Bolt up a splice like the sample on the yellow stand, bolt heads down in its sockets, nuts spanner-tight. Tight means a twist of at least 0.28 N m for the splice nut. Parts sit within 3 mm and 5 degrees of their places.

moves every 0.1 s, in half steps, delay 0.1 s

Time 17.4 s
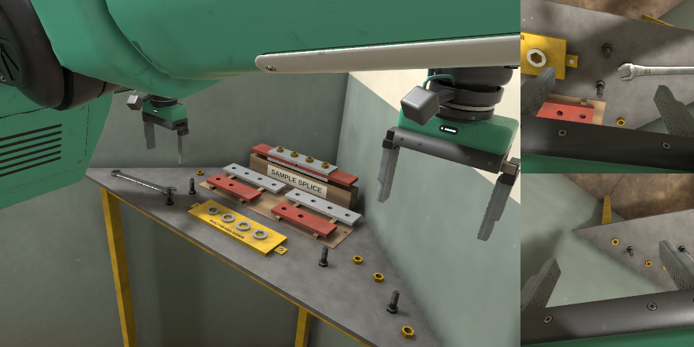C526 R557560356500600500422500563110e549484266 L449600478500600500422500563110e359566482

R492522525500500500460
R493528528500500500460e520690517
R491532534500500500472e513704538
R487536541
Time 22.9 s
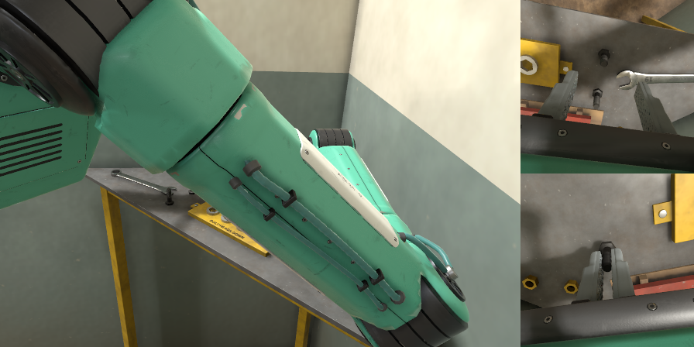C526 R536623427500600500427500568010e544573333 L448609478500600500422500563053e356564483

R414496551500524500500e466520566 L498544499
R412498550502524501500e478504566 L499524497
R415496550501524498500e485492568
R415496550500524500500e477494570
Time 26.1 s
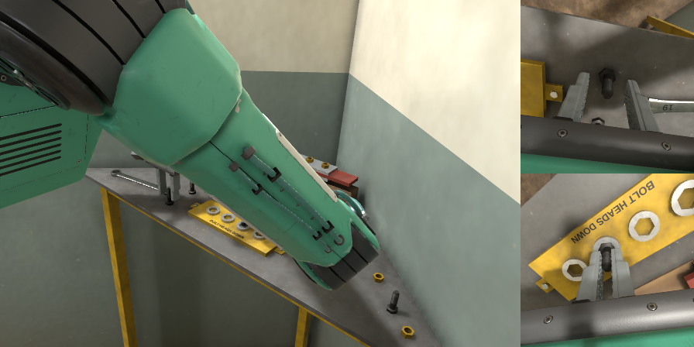C526 R499626451500600500456500590010e530577363 L449629478500600500422500563040e356570478

hold
hold
hold
hold
R499500497500500500520
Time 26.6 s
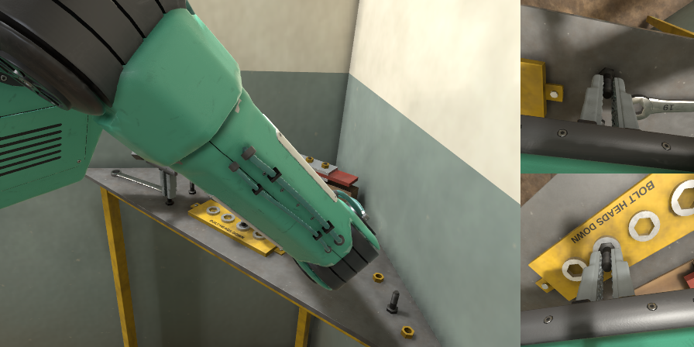C526 R499626451500600500456500590010e530577363 L449629478500600500422500563010e356570478

hold
hold
hold
R501486498 L503486495500502500500
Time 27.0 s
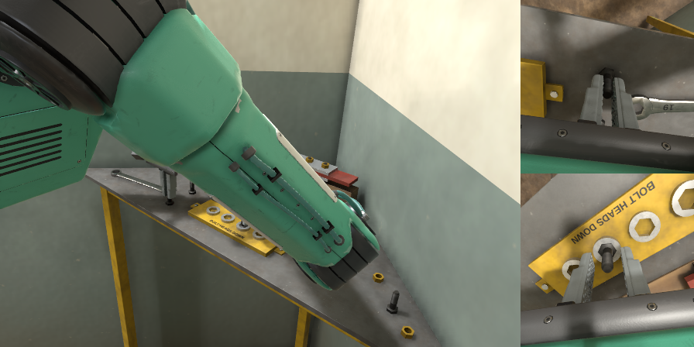C526 R499626451500600500456500590030e530577363 L450629478500600500422500563010e356570478

R501464498 L511466493500504500500
R511446490500500500510 L534462481500510500500
R525440478e545464494 L567474465500520500500e572512500
R548454458 L589488451500528500500e594520495
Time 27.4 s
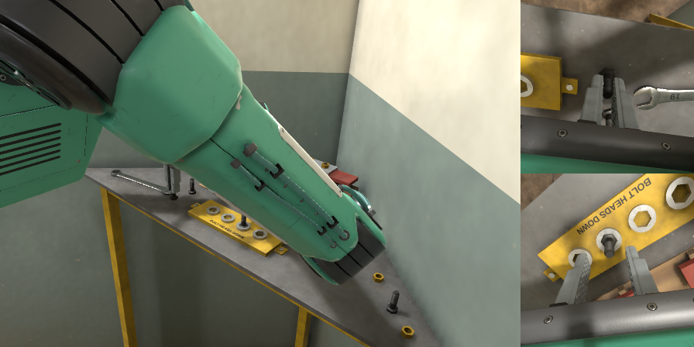C526 R500618450500600500456500590040e532575363 L454623476501600500426501567010e359569479

R570480444 L596494447502532501500e601514494
R581498434 L596496447502532501500e602508493
R581504429 L593496448500530500500e600504487
R583504430 L586496453499528497500e591500487
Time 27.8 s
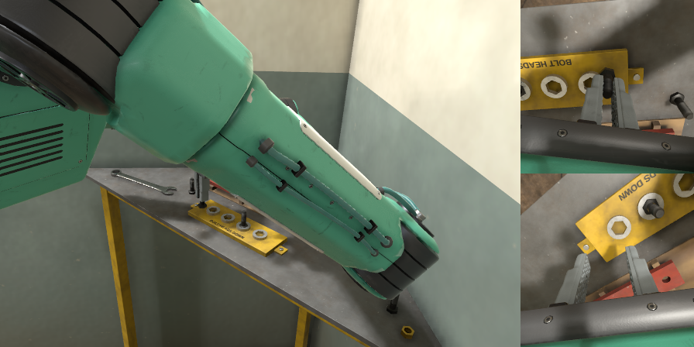C526 R515614438500600500456500590040e543570352 L475622465500600500443500582010e380573478

R581502434 L569498462501524498500e574498488
R581502434 L545498475500516500500e550498490
R579504433
R579502433 L501498498
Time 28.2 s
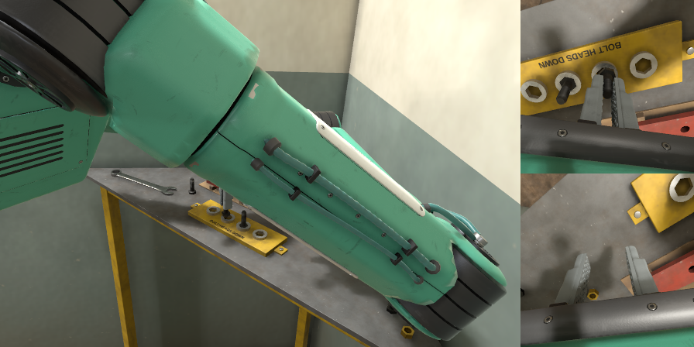C526 R531615425500600500456500590040e551565334 L488622458500600500456500590010e396572475

R579502433
R581502434
R583502435
R581502434
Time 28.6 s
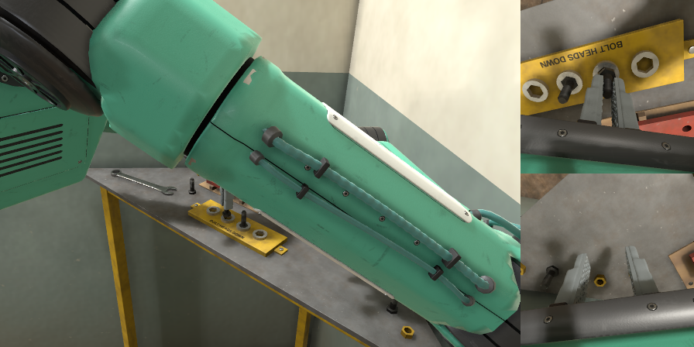C526 R551616408500600500456500590040e556557318 L488622458500600500456500590010e396572475

R579504433
R572502440
R559500451
R538500467
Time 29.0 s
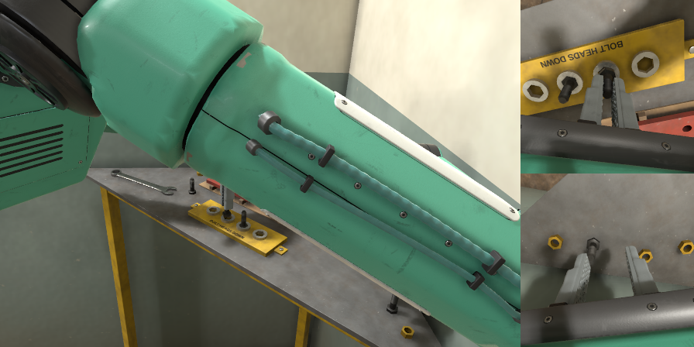C526 R567617395500600500456500590040e559549304 L488622458500600500456500590010e396572475

R515500486
hold
hold
hold
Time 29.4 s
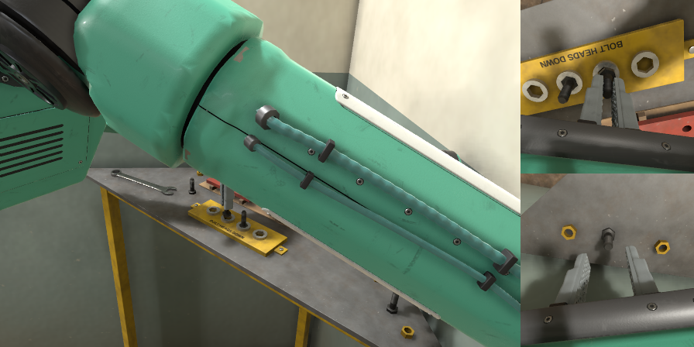C526 R571617392500600500456500590040e559547301 L488622458500600500456500590010e396572475

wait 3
R495496501 L496498500
hold
hold
L497498501
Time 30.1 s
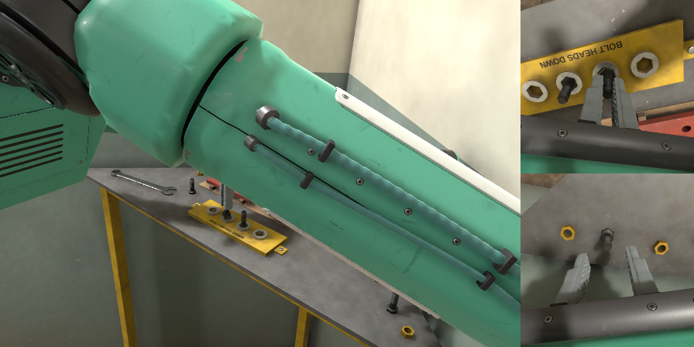C526 R571617392500600500456500590040e559547301 L488622458500600500456500590010e396572475

hold
R496500500
R497512498 L500500500
R497524498 L504500500
R498536499 L503502499
R498540499 L500502500
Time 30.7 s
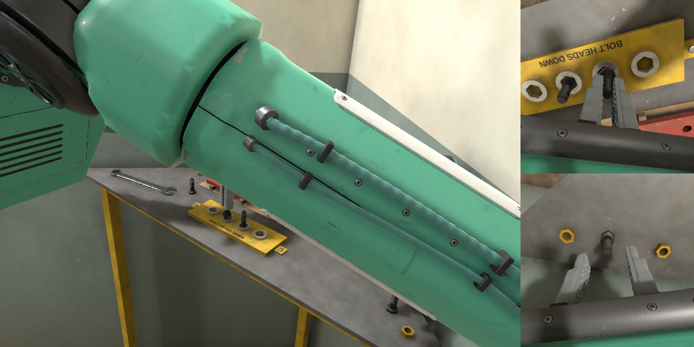C526 R571619392500600500456500590040e558548301 L488622458500600500456500590010e397572475

R498534499 L498508499
R497526501501500498460 L498512499
R496514500 L497512498
R497502498500500500500 L496506500
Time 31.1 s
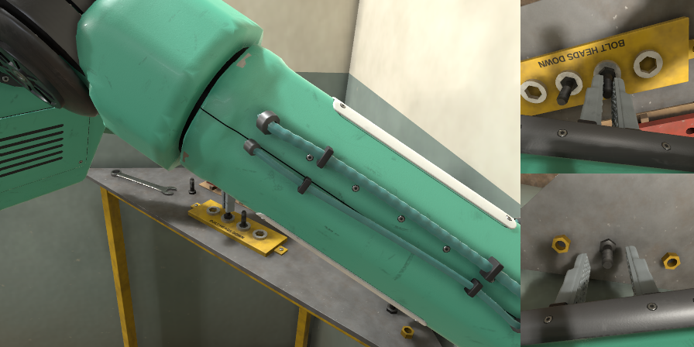C526 R571628392500600500456500590036e557551303 L489624458500600500456500590010e397573474

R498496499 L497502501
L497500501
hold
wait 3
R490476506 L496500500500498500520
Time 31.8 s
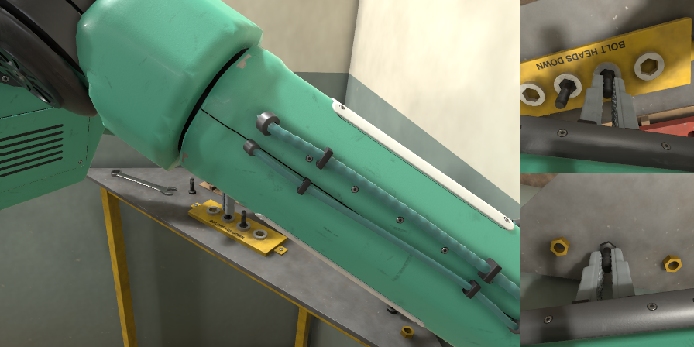C526 R571629392500600500456500590010e557551303 L489625458500600500456500590010e397573474

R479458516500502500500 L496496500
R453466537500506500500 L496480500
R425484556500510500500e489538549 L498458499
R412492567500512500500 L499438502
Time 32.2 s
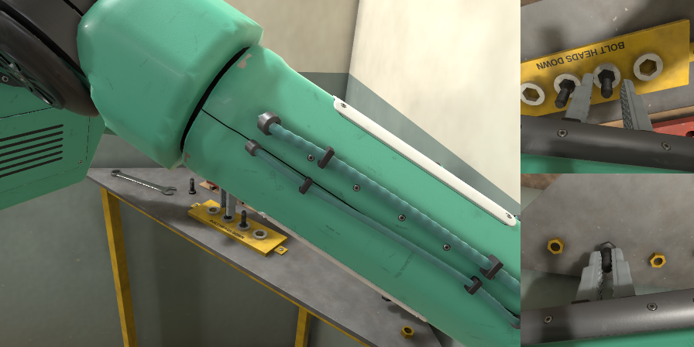C526 R568624394500600500457500590010e558551305 L489625458500600500455500590030e397573475

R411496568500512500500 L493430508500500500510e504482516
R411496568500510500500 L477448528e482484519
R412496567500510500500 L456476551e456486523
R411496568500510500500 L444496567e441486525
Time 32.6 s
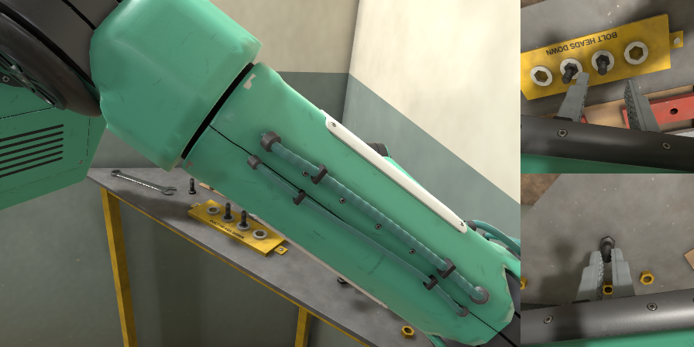C526 R548623411500600500466500594010e554561318 L487612460500600500455500590040e396569478

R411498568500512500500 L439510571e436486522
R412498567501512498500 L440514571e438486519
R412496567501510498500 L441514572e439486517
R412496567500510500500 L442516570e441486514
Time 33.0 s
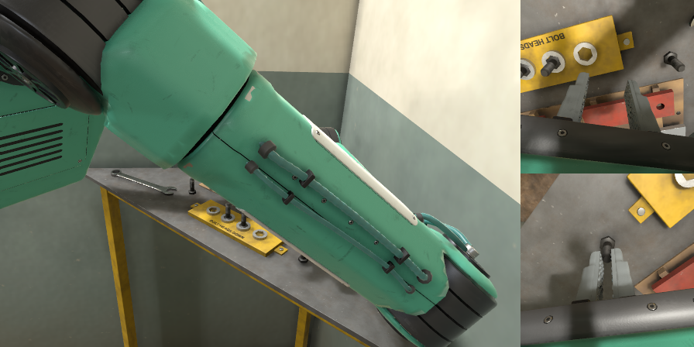C526 R529622426500600500474500597010e548569335 L475613476500600500455500589040e382566483

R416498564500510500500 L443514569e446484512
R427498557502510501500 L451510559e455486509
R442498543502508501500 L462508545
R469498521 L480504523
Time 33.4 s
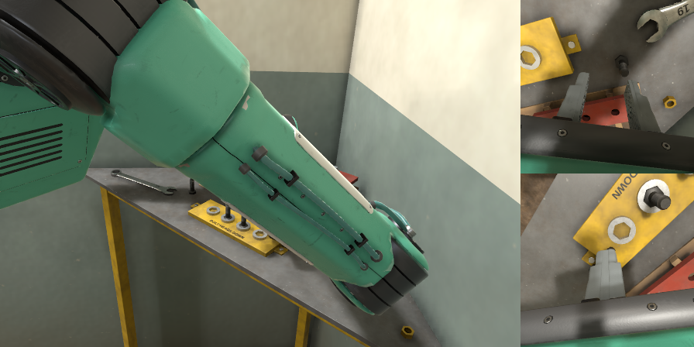C526 R512622440500600500482500598000e539574351 L464616491500600500455500590040e370563486

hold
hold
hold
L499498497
